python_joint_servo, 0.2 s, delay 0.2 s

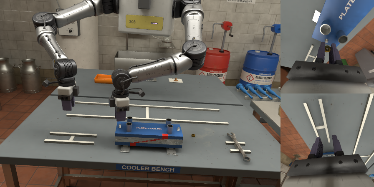R joints 69 39 -101 87 74 -66 -49, 531 -229 151, 0 0 -100, -98 -21 0, 30. L joints 61 12 -91 74 64 -76 7, 522 11 133, 0 0 -100, 85 52 0, 16. Torso joints 571. Base. Camera 1331 266 606, -90 -19 -39, -23 97 5
right.servo_j([1.210, 0.676, -1.757, 1.515, 1.283, -1.154, -0.852])
right.gripper.move(0.030)
left.servo_j([1.066, 0.211, -1.587, 1.287, 1.124, -1.330, 0.115])
left.gripper.move(0.016)
torso.move(0.571)
base.move(0.000, 0.000, 0.000)

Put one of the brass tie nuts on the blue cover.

left.servo_j([1.055, 0.204, -1.590, 1.273, 1.116, -1.318, 0.112])
left.gripper.move(0.000)
